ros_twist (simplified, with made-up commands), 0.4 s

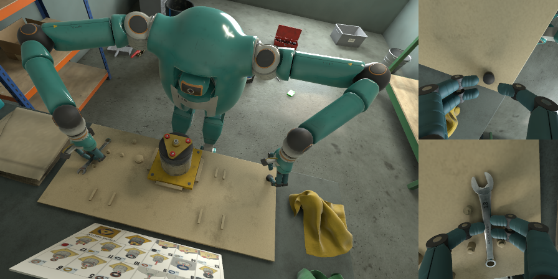R 448 -303 14, 0 0 -100, -19 -98 0, 7, tips 0 -14 130, 12 11 131, -12 11 130. L 345 373 54, -1 1 -100, -93 -36 1, 28, tips 0 23 129, 12 -23 131, -12 -22 130. Base. Camera 774 139 766, -59 -4 -81, -23 97 12

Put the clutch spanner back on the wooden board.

right_twist: {linear: {x: 0.000, y: 0.000, z: 0.000}, angular: {x: 0.00, y: 0.00, z: 0.00}}
right_gripper: {position: 0.009}
right_thumb: {thumb_x: 0.000, thumb_y: -0.031, thumb_z: 0.016}
right_index: {index_x: 0.000, index_y: 0.032, index_z: 0.016}
right_middle: {middle_x: 0.000, middle_y: 0.027, middle_z: 0.013}
left_twist: {linear: {x: -0.006, y: 0.005, z: -0.053}, angular: {x: 0.00, y: 0.00, z: 0.00}}
left_gripper: {position: 0.029}
left_thumb: {thumb_x: 0.000, thumb_y: 0.000, thumb_z: 0.000}
left_index: {index_x: 0.000, index_y: 0.000, index_z: 0.000}
left_middle: {middle_x: 0.000, middle_y: 0.000, middle_z: 0.000}
cmd_vel: {linear: {x: 0.000, y: 0.000}, angular: {z: 0.000}}
